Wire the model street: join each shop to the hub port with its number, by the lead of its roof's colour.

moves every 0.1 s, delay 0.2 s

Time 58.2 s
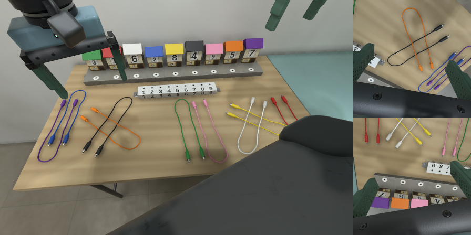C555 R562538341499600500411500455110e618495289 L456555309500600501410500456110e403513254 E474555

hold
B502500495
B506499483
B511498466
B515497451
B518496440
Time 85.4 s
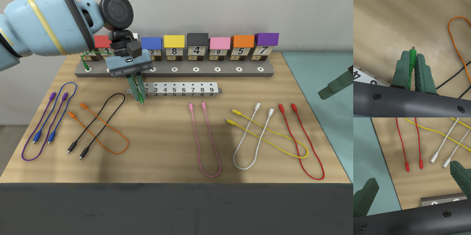C560 R596567304499600509400500492110e642538242 L472591321512591460405499470010e406538295 E500560

L503495510517504504500
L503495511517504504500
L503496511516505504500
L504497511516505504500e501486499
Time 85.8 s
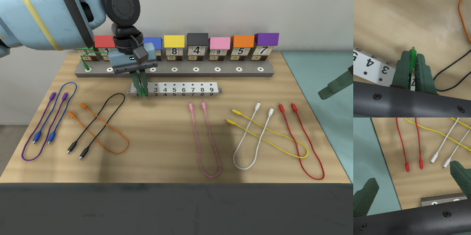C560 R596567304499600509400500492110e642538242 L474589326504599484403500476010e406532295 E500560

L503498511517505504500
L503497511517505503500
L504498511516505502500
L504497512517504502500
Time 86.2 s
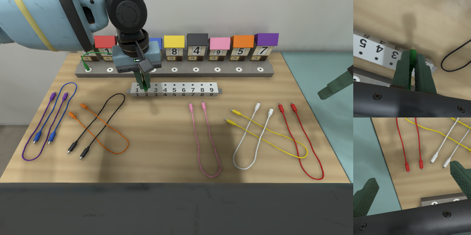C560 R596567304499600509400500492110e642538242 L475588330498600506401499483010e406528295 E500560

L504497511517504503500
L504497511517505502500
L504497511517505502500
L504496511517504501500e500494499
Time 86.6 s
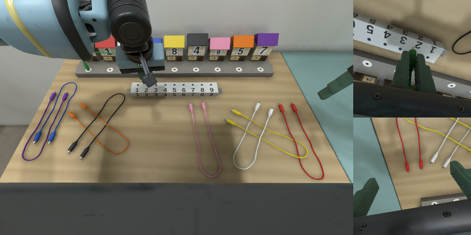C560 R596567304499600509400500492110e642538242 L477587335496595531401500490010e406526294 E500560

L505497511517505501500
L505500512517505501500
L505505513516504501500
L504516513511503500500
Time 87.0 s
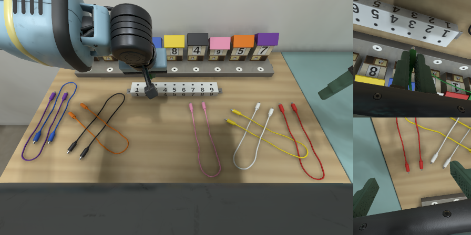C560 R596567304499600509400500492110e642538242 L479585340498584555400500497010e406524294 E500560

L502522511506502500500
L500516506e503508502
L500505502e503501501
L500500500e500499500
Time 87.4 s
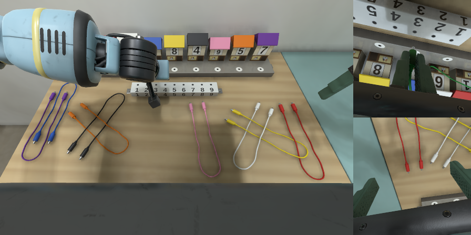C560 R596567304499600509400500492110e642538241 L480592344499577564400500500010e408529295 E500560

L500500500500500500500
L500501500
L500504500
L501508500
L501510500
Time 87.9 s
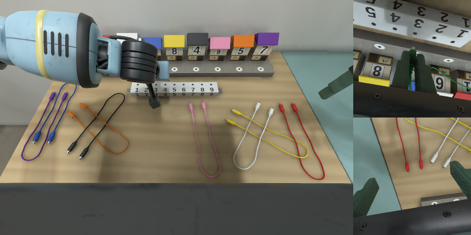C560 R596567304499600509400500492110e642538242 L480593345499577564400499500010e408529295 E500560

L500511500
L500510500
L500509500
L500507500
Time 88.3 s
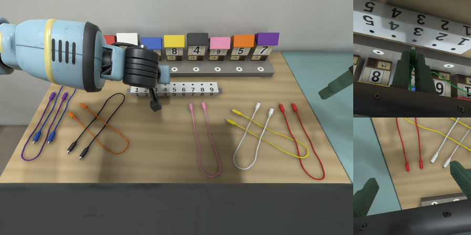C560 R596567304499600509400500492110e642538242 L480597345499577564400499499010e409532296 E500560

L500506500
L500506500
L500505500
hold
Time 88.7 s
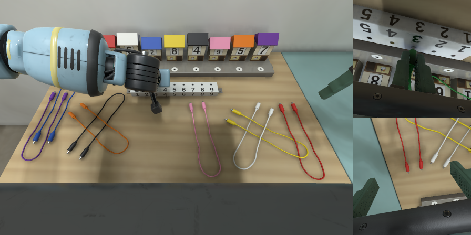C560 R596567304499600509400500492110e642538242 L480599345499577564400500499010e409534296 E500560

hold
L500509500e503501501
L500513500
L500517500
L500521500
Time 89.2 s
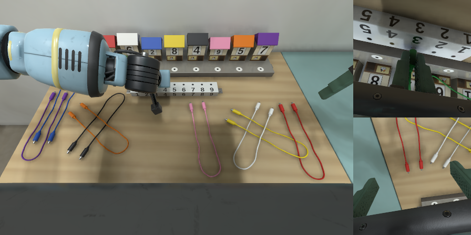C560 R596567304499600509400500492110e642538242 L480599345499576565400499499010e409533297 E500560

hold
hold
L500516500
L500512500
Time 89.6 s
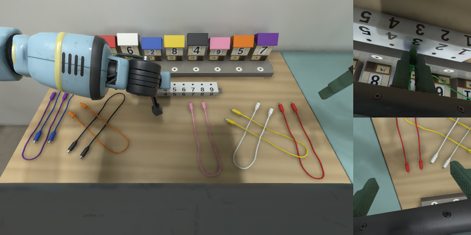C560 R596567304499600509400500492110e642538242 L480600345499575567400499499010e409534297 E500560

L500508500
L500504500
hold
hold
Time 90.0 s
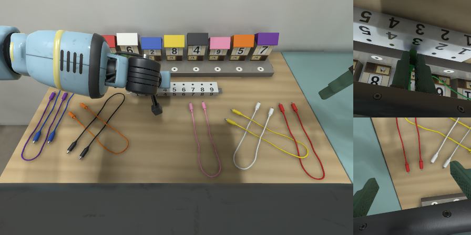C560 R596567304499600509400500492110e642538242 L480600345499576565400499499010e409534296 E500560

hold
L500506499
L500509499
L500512499
L500515499
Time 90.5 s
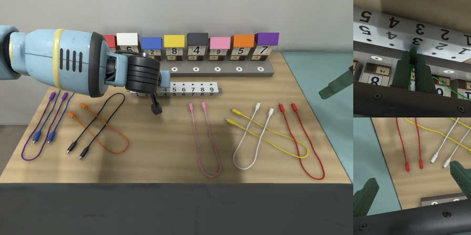C560 R596567304499600509400500492110e642538242 L480600345499576565400499499010e409534296 E500560

L500517500495500500500
L500518500492501500500
L500519501490501500500
L500520501490500500500
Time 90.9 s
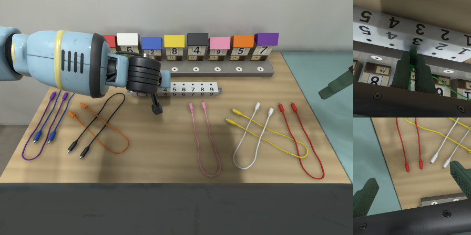C560 R596567304499600509400500492110e642538242 L480600345499578563400499500010e409534297 E500560

L500518499496500500500
L500518498503500500500
L500518497506501500500
L500518496506501500500
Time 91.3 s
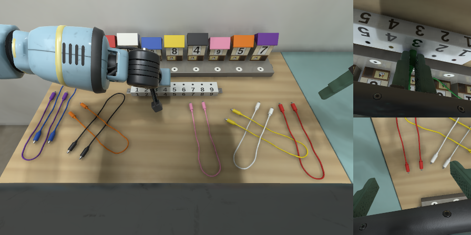C560 R596567304499600509400500492110e642538242 L480601346499578563400499499010e409535297 E500560

L500518495505501500500
L500518495503500500500
L500518495497500500500
L500518496491501501500
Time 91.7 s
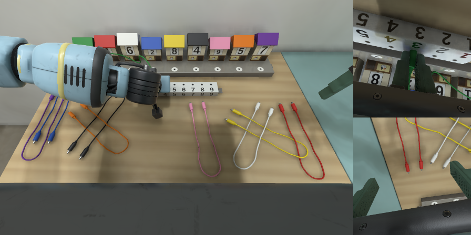C560 R596567304499600509400500492110e642538242 L480601346499568573400500499010e409538296 E500560

L500519496489501501500
L500520496489500500500
L500520496491500500500
hold
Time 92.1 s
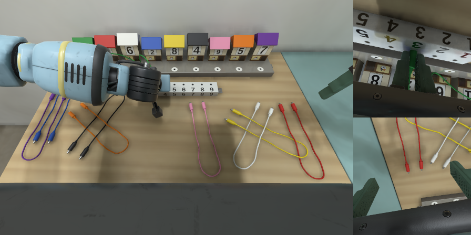C560 R596567304499600509400500492110e642538242 L480601346499573569400500499010e409537297 E500560

hold
L500517495
L500514496
L500514496494501500500
hold
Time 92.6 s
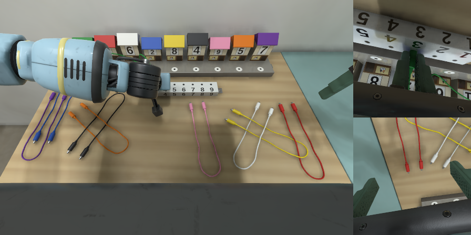C560 R596567304499600509400500492110e642538242 L480601346499574567400500499010e409537296 E500560

hold
L500501501500500500500
hold
hold
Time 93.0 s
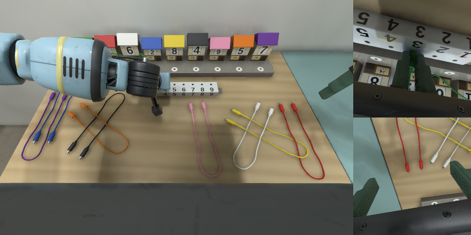C560 R596567304499600509400500492110e642538242 L480601345500574567400500499010e408537296 E500560

hold
L500500500
hold
hold
hold
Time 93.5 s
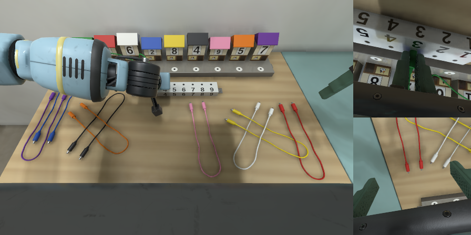C560 R596567304499600509400500492110e642538242 L480601346500574567400500499010e408537296 E500560

L500500500500500500510
hold
hold
hold
hold
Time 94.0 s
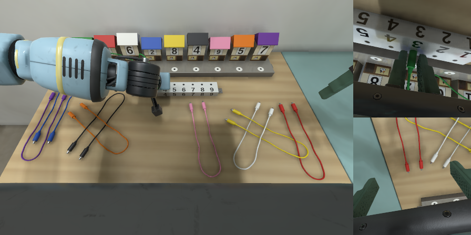C560 R596567304499600509400500492110e642538242 L480601346500574567400500499020e408537296 E500560

hold
L500497486496500501500
L500491474
L501475471498500500500e493484497
L501462474499501500500e493474496
L503457479498504500500
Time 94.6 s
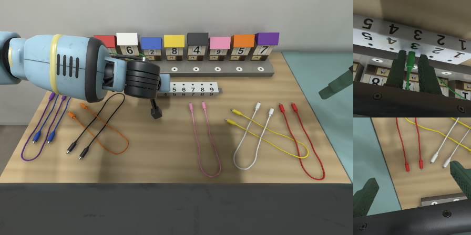C560 R596567304499600509400500492110e642537241 L480598338499577564400499499020e407534295 E500560

L505463482495508500500
L507477488493512500500
L509493492493515500500
L509501494492516500500
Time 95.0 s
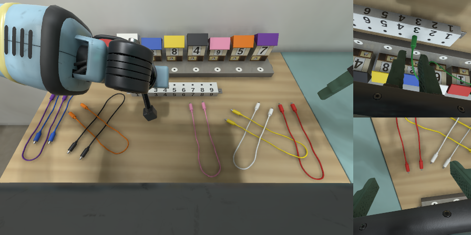C560 R596567304499600509400500492110e642538242 L482582329505580560400500508020e403525293 E500560

Re500500501 L509502493492517501500e494497497
L508501493492517501500e496496497
L508501493492516502500
L508501493493516502500
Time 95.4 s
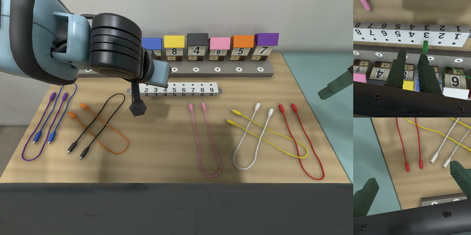C560 R596567304499600509400500492110e642537241 L486581326517586548405501533020e400523291 E500560

L508503493493517503500
L507502493493517504500
L508501493493517504500
L507501493494516504500
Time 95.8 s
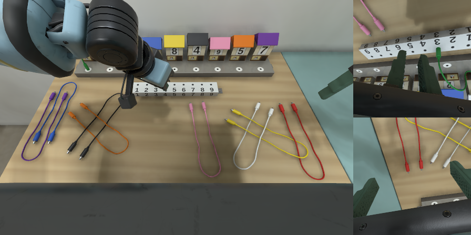C560 R596567304499600509400500492110e642537241 L489582323524591533416502555020e401524292 E500560

L506501493494516504500
Re500501500 L506501493494517505500e511498504
L506501494495517506500e512497504
L506501494495517506500e514498505
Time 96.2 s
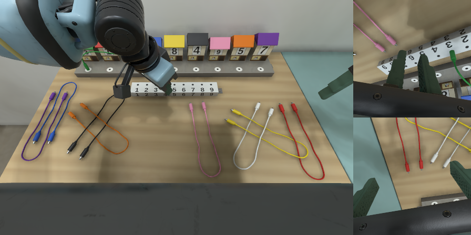C560 R596567304499600509400500492110e642537241 L492582320524595518433503574020e405524293 E500560

L505501493495516506500
L506500494496516506500
L505501494497517506500
L505501494497517506500
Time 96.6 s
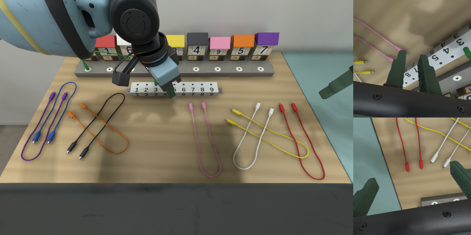C560 R596567304499600509400500492110e642537242 L494583317518598505453504588020e411524296 E500560

L505501494497516507500
L505501495498516507500
L505500495499517507500
L504500495499517507500e520496503
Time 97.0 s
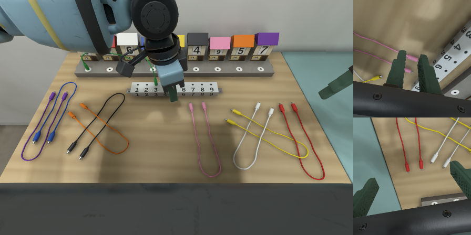C560 R596567304499600509400500492110e642537241 L497583315508600498476504597020e419524298 E500560

L504500495499517507500e519495502
L505501496500516507500e520496502
L505501496501516507500e518495501
L505501496501517507500
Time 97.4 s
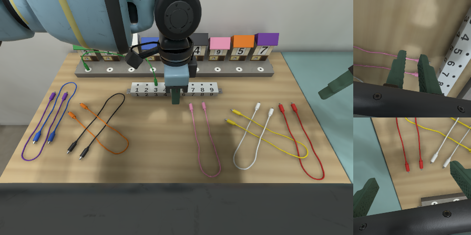C560 R596567304499600509400500492110e642537242 L499583312496600495502505600020e427522299 E500560

L504502496501517507500
L504502497502516507500
L505502497503516507500
L505502497503517507500
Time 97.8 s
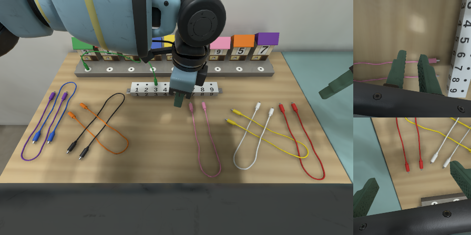C560 R596567304499600509400500492110e642537242 L501584311485599499526504596020e434521299 E500560

L505502497503517506500
L505502498504516506500
L506502498504516506500e516492497
L507502497504517506500e514492497
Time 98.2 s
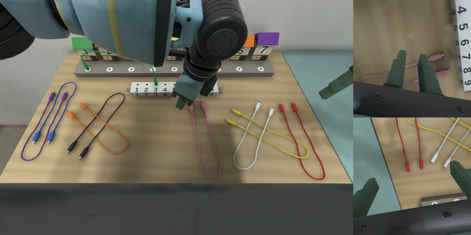C560 R596567304499600509400500492110e642537242 L503584309476597509549504587020e441520299 E500560

L506501498505517505500
L506501498506517505500
L506502498506516505500
L507502498506516504500
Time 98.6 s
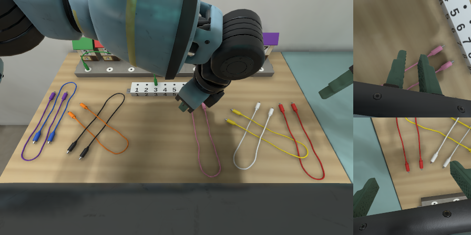C560 R596567304499600509400500492110e642537242 L506585309472593523569503572020e447517298 E500560

L507502498506517504500
L507502498506517504500
L508502498507516503500
L508503498507516502500
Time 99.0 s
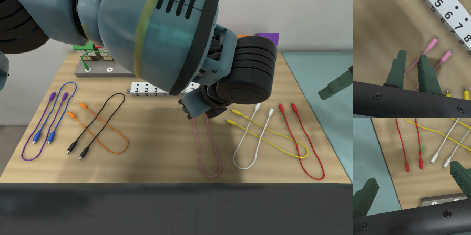C560 R596567304499600509400500492110e642537241 L509586308474588538585503553020e451516296 E500560

L507505499507517502500e506495497
L505510502507516502500e504496498
L504515505507516501500
L502518506506514501500
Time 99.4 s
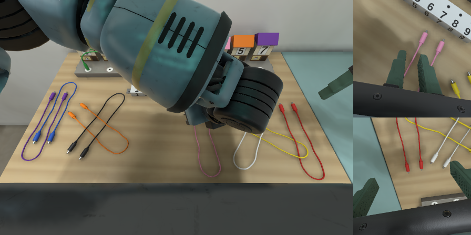C560 R596567304499600509400500492110e642537242 L512589308483582555596502527020e453514295 E500560

L501517505505511501500
L501509502503506500500
L500503500
hold
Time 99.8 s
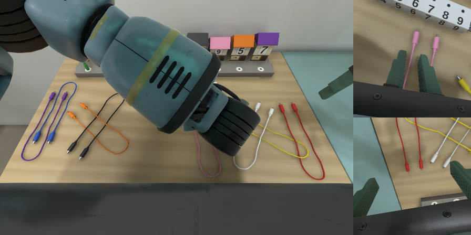C560 R596567304499600509400500492110e642537241 L513595309492577563599501511020e454516296 E500560

hold
L500501510501500499504
L499503519502500499500
L498506525503500499500
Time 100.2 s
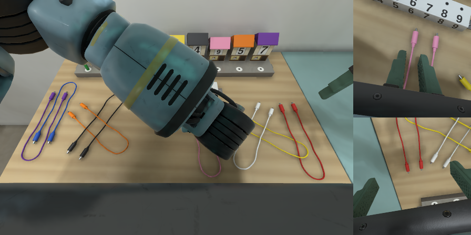C560 R596567304499600509400500492110e642537241 L513595310492577563599501511020e453516296 E500560

L498508526503500500500
L498513520
L499518513501500500500
L500520507
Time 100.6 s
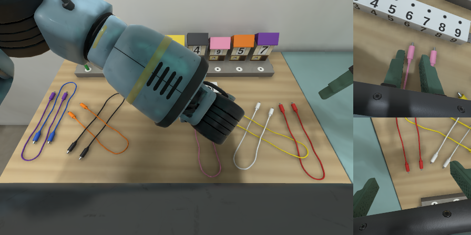C560 R596567304499600509400500492110e642537241 L512598320493575566599500511024e451519297 E500560

L500518503
L500514501
L500510501e503504500
L500506500
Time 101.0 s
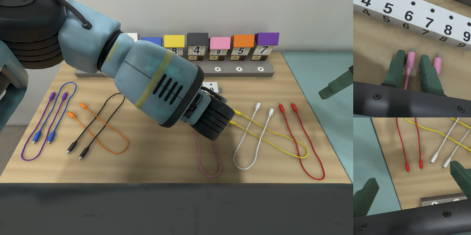C560 R596567304499600509400500492110e642537241 L512607323493574567599500511024e452525298 E500560

hold
hold
L500501500500500500476
hold
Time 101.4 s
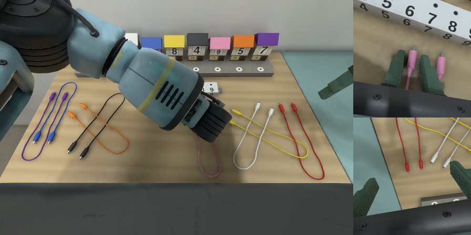C560 R596567304499600509400500492110e642537242 L512609324493574567599500511024e453525298 E500560

hold
hold
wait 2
L501485500
L501471500499499500500
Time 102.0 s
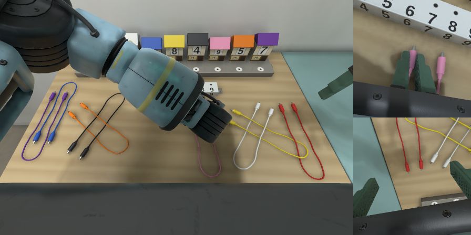C560 R596567304499600509400500492110e642537242 L512609324493574567599500511010e453525298 E500560

L500466501496493499500
L500470501493488499500
L501481502491485499500
L502492502491484498500e506501499
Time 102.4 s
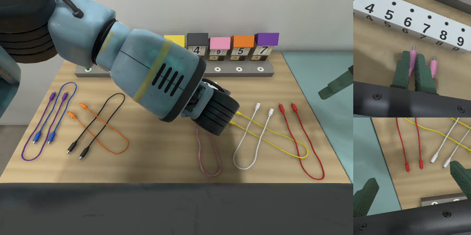C560 R596567304499600509400500492110e642537242 L512597324489577563598499518010e451518297 E500560

L503497501491484497500e506502499
L503497501492484496500
L503498501492484496500
L503498501492485495500
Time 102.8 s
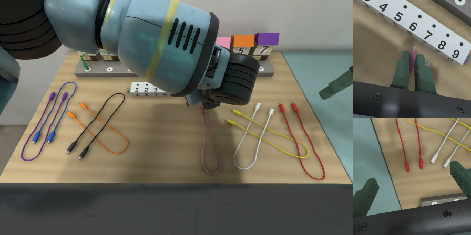C560 R596566304499600509400500492110e642537241 L513592324478586546590500544010e453519297 E500560

L503498501492485495500
L503498501493484495500
L504497501493484494500
L504497501493484493500
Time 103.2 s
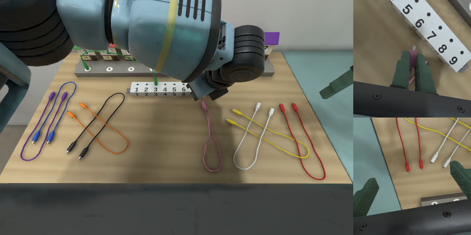C560 R596566304499600509400500492110e642537242 L514591324475592531579500561010e454522297 E500560

L504497501494484493500
L504497502495484493500
L505497502495485493500e499504501
L505498502495485492500e498501501
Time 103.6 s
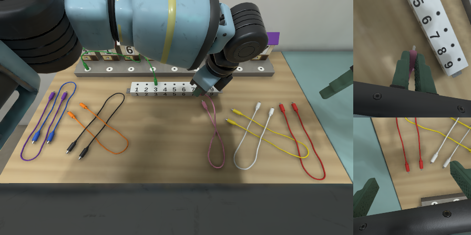C560 R596566304499600509400500492110e642537241 L516590325479596517562500579010e454525298 E500560

L506497502495484492500e497503501
L505497502496484492500e495505502
L505497502497484491500e493505503
L505497503497484491500e491503502
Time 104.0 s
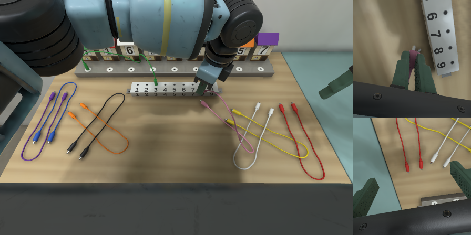C560 R596567304499600509400500492110e642537242 L518589326488599505541500591010e452527298 E500560

L506498503497484491500
L506498503498484491500
L506499504499484491500
L506498504499485490500
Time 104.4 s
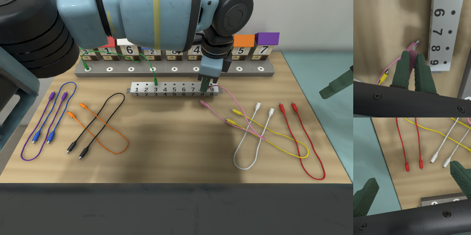C560 R596567304499600509400500492110e642537241 L521588327503600499515500599010e448529299 E500560

L506499504500484490500
L506499504501484491500
L506498505501484491500
L506498505501485491500
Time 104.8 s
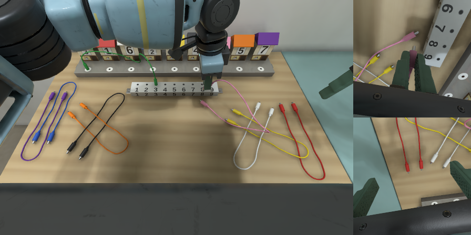C560 R596567304499600509400500492110e642537241 L523587329516599501493500600010e443531300 E500560

L505499505502485491500e487498500
L505499506503484491500
L505498506503484491500
L505499506503484491500
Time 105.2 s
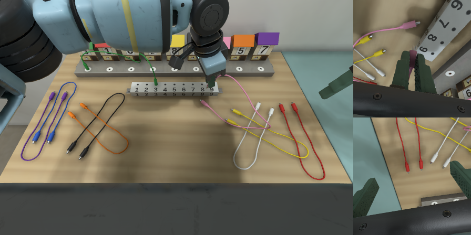C560 R596567304499600509400500492110e642537241 L526587331528596509470500596010e438531300 E500560

L505498506504484492500
L505498506505484492500
L505497507506484492500
L504498507506484493500
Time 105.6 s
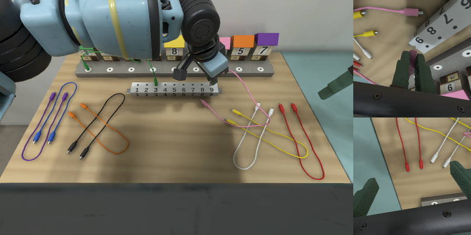C560 R596567304499600509400500492110e642537241 L528586334536591522448500585010e434531300 E500560

L503498507506484493500
L503497507506484493500e502496500
L503497507507484494500
L503497506507484494500
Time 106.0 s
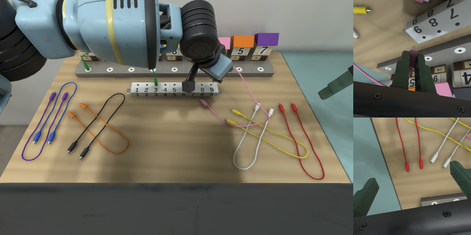C560 R596567304499600509400500492110e642537242 L530585337539584539429500571010e434531300 E500560

L503498506508484495500
L502499507508484495500
L502502508508484496500
L501508510508485496500
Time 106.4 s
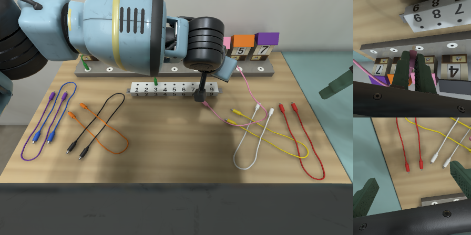C560 R596567304499600509400500492110e642537241 L531584340533574559413500549010e437531300 E500560

L501519510506490497500e514513500
L501526510503495499500
L500518506501498500500
L500507502
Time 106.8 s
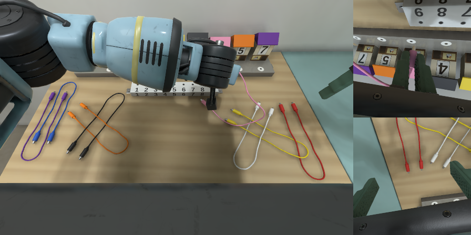C560 R596567304499600509400500492110e642537242 L532589344526567569406500535010e443537300 E500560

hold
hold
L499504499
L498507499
